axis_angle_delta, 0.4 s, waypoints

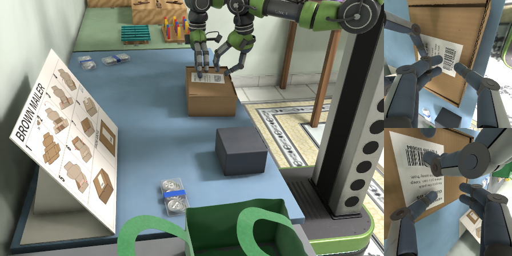R 521 2 910, -2 69 -72, -2 72 69, 38, tips 0 -28 145, 12 28 146, -12 27 146. L 444 -8 909, 47 -4 -88, -88 7 -47, 20, tips 0 19 145, 12 -18 146, -12 -18 147. Base. Camera 722 1138 1416, -13 -83 -54, -99 14 2

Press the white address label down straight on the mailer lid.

right position: 1.4 -0.3 -0.4; rotation: -0.49 0.53 -0.69 0.7; gripper: 5.9; thumb: 0.0 -2.1 0.2; index: 0.0 0.0 0.0; middle: 0.0 0.0 0.0
left position: -1.7 1.1 0.6; rotation: 0.10 -0.99 0.06 0.7; gripper: 2.0; thumb: 0.0 0.0 0.0; index: 0.0 0.0 0.0; middle: 0.0 0.0 0.0
base: 0.0 0.0 0.0
